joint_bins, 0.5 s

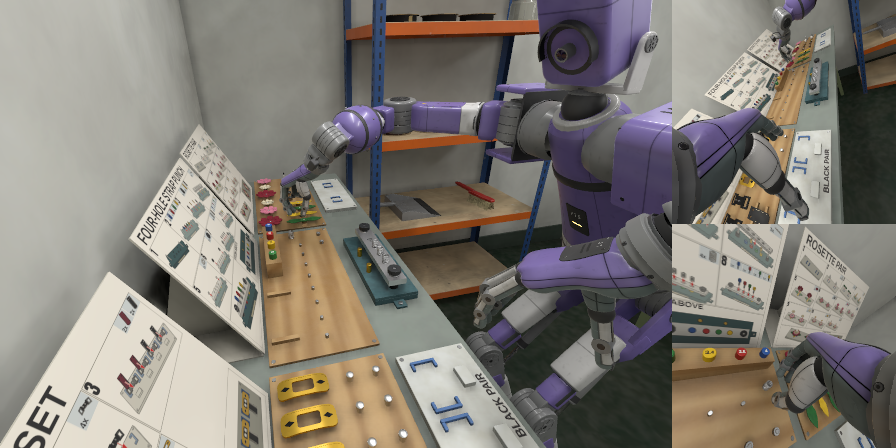R joints 122 51 -94 91 -127 81 -95, 628 -306 92, 0 1 -100, 76 -65 -1, 22, tips 15 28 124, 24 66 125, 6 65 125, -10 40 66. L joints 14 86 34 117 111 -73 -28, 411 315 186, 0 -1 -100, -59 81 -1, 96, tips 15 12 123, 21 -106 124, 4 -106 125, -13 -107 122. Torso joints 352. Base. Camera 696 554 478, -18 -88 -45, -98 21 -3

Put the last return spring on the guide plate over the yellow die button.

121 108 127 92 127 142 153 59 128 128 128 128 128 128 128 128 128 128 128 128 128 128 128 128 128 128 128 255 128 128 128 128 128 128 128 128 128 128 128 128 128 128 128 128
